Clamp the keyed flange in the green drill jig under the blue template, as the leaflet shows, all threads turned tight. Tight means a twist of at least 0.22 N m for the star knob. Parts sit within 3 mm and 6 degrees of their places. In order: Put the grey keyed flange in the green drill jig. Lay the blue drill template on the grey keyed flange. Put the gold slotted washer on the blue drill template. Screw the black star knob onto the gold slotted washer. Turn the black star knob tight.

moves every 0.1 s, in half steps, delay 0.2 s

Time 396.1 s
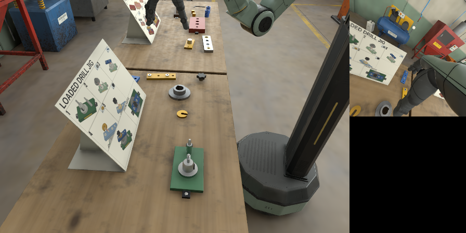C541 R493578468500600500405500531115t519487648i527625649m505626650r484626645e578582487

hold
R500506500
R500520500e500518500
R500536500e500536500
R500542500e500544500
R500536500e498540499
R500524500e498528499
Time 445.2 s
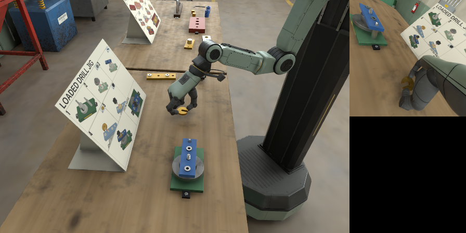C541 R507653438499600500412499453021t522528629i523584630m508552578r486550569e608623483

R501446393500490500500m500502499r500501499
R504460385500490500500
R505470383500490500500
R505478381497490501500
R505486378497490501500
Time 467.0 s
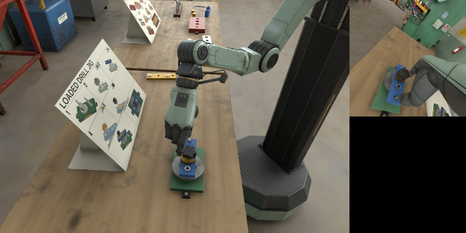C541 R508636380500600500469500405039t520519649i517602650m508552589r486548580e580605457

R549502507501492498500i502488499
R556502486501488498500i502492499
R542504466503490499500
R521506459503492499500i500505501
R500506459501492498500i500508501
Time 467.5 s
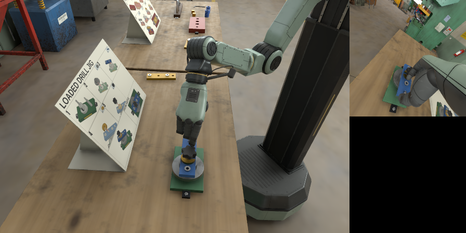C541 R518635381500600500474499403030t520519649i520584648m508552589r486548580e586609459

R485502462500494500500i499510502
R472500468500494500500i498512501
R458500476500496500500i497513501
R447502493500498500500i497511500
R451502505500498500500i497503500
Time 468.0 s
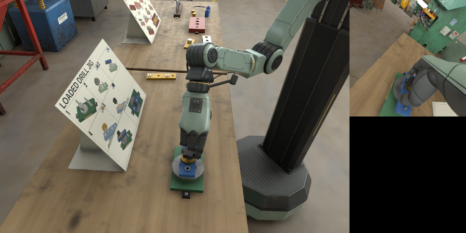C541 R515636372500600500481500402036t520519649i521597650m508552589r486548580e580603453

R480498491499498502500i498499500
R506496469i499496500
R515498469i501495500
Ri502495500
Ri501497500
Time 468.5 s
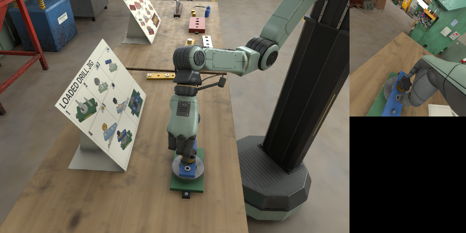C541 R510636368500600500483500402037t520519649i518597650m508552589r486548580e576599450

hold
hold
hold
hold
R501500498
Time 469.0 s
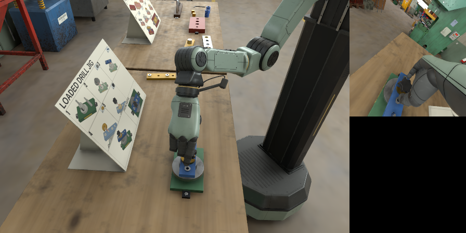C541 R510636368500600500482500402035t520519649i519594650m508552589r486548580e577599450

hold
hold
R502498501
R500496504
R490498522500506500500
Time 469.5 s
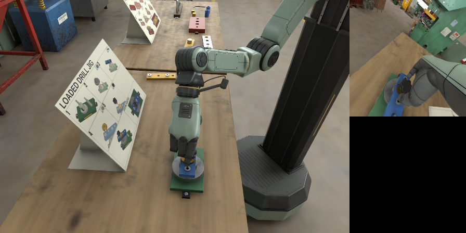C541 R511636368500600500482500402035t520519649i519594650m508552589r486548580e577599450

R482500540500512500500
R484502544500516500500
R493502540501516498500
R506500538501516498500i501495500
R517502535500516500500i502492500
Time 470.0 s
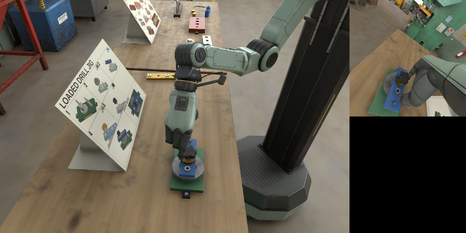C541 R507636376500600500472500404038t520519649i518600650m508552589r486548580e578603455

R531502527500514500500i503490500
R541500521503512499500i503489500
R534502522i503489499
R512504519
R474502497i501500500
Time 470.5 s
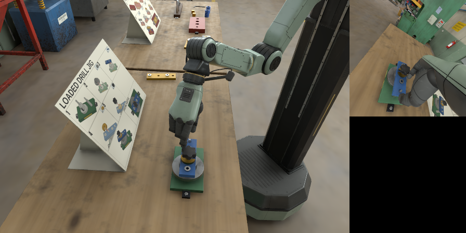C541 R513636385500600500459500409033t520519649i520590650m508552589r486548580e586610460

R449502473i499504501
R456500447500500500500i499505501
R483498433i499504500
R518496432
R540498442
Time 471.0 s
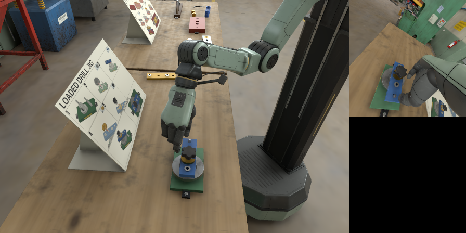C541 R505636376501600501460501408034t520519649i520593650m508552589r486548580e579603454

R532500468
R510500490
hold
hold
hold
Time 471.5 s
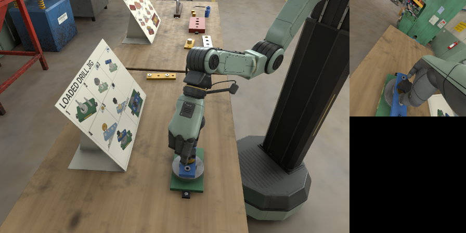C541 R510636368500600500460500408035t520519649i520594650m508552589r486548580e581602450

hold
R500498500500510500500t500504500i500497500
R499496502500522500500t500505500i500495500
R500496500500524500500t500505500
R501498498500522500500t500504500i500496500
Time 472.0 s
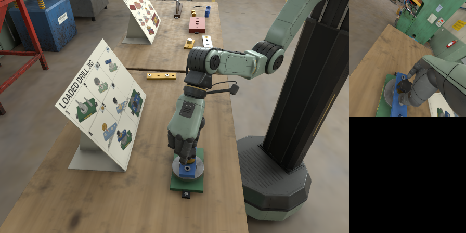C541 R510636368500600500453500412031t520522649i520591650m508552589r486548580e583603451

R502500501500514500500t500504500i500496500
Rt500499500i500496500
R500500500i500496500
R498500499500506500500i500496500
R500500500500530500500i500496500
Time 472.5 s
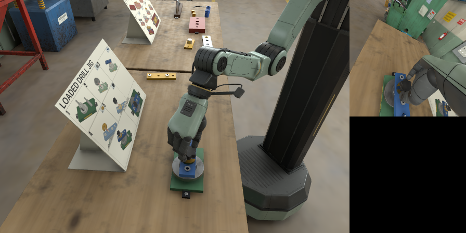C541 R510635368500600500443500418026t519524649i520585650m508552589r486548580e584604450

R502502501500554500500i500496500
R503500499502558501500t500504500
R500500500502550501500t501517497i502486496m500500498r500500497
R499500502502546501500t502528493i504474492m500500496r500500496
R498500503502544501500t503532491i505470489
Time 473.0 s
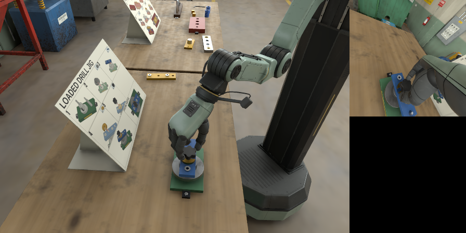C541 R511635368501600500415500447023t519525649i520583650m508552589r486548579e589605447

R499500502502544501500i505470490m500500496r500500497
R499498502502544501500t502529492i504471490m500500496r500500497
R499498502502544501500t501522495i502479494m500500496r500500497
R499500502500544500500t501515497i501484496m500500496r500501497
R501498503500544500500t501515497i502485497m500500496r500501497
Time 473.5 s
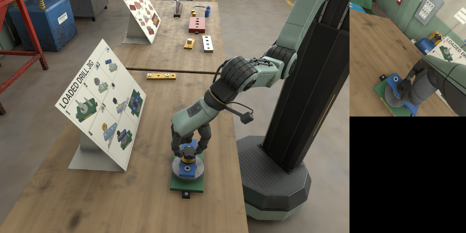C541 R510636368500600500401500487022t520526649i520582650m508552582r487548573e591602441

R501498503502544501500t501514497i502485497m500500496r500501497
R501500503502544501500t501517496i503482495r500501497
R501500503502544501500t501521495i503479494m500501498
R501498503501544498500t502524495i503476493r500501498
R502498504501544498500t503527493i504473492m500502499r500502499
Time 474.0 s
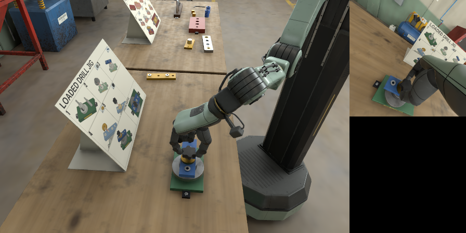C541 R510636368500600500404500529023t519526648i521582650m508553577r486550569e589596433

R502498504502544501500t504530492i505470490m500501499
R502498504502546501500t504532491i504469489
R502498504501546498500t506532491i503470489
R502500504501544498500
R504498505501540498500
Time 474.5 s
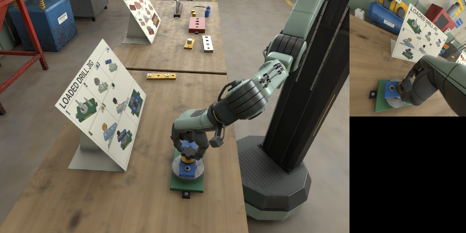C541 R510636368499600500424500566023t517526648i520582650m508554576r486552568e584582423

R507498504501534498500
R507498504501530498500t510532491i504470490
R507498504501520498500
hold
Rt512532491
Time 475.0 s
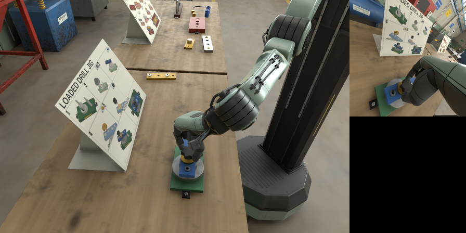C541 R509636368499600500445499584023t514526648i523581650m508554576r486552568e579566415

R502498501500500500500
Rt513532491
hold
Rt514532491
hold
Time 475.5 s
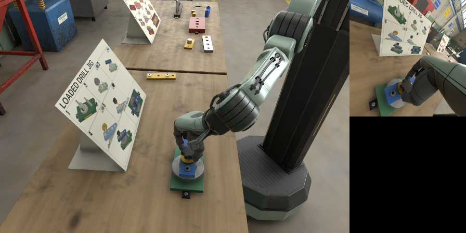C541 R509636368499600501445499583023t514526648i523582650m508554576r486552568e579566415

Rt509518496i501483495
Rt501502500i500498500
Rt500499500i500501500
hold
Rt501500500
R502498501t501499500i499500500
R502490501t501496500i500504500
R502472501t503493500i498509500m500499506r500498505
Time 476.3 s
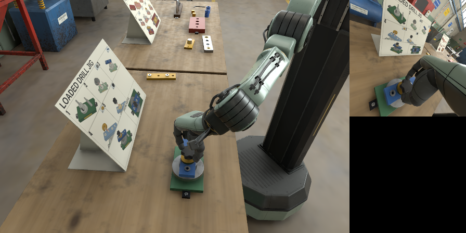C541 R510635368499600500445499584026t514524648i523584650m508554576r486552568e579565415

R502458501500498500500t504492500i497513499m500498509r500497508
R502454504500492500500t504492500i498511499m500499510r500497508
R506456506500486500500t503491500i499510499m500500507r500499506
R507460508500478500500t501490500i499509500m499500505r500499504
R510462510501472498500t500489500i499510500
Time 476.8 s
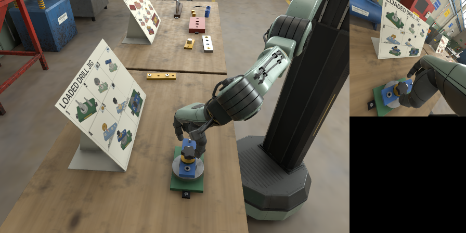C541 R510626369499600500442499582042t518514648i520598650m508552585r487549576e581573418

R512462511501470498500t500489500i499510500
R511462513500468500500t500489500i500510500m500500501r500500501
R511464513500466500500t500489500i500508500
R511468513501468498500t501490499i501510499
R510474510501474498500t501492499i501509499
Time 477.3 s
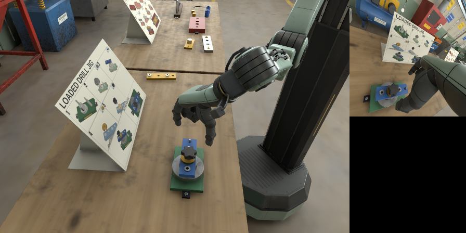C541 R513615372499600499422500563068t519497649i519615650m508552589r487548579e586586425

R508484507500480500500
R502492504500490500500
hold
hold
hold
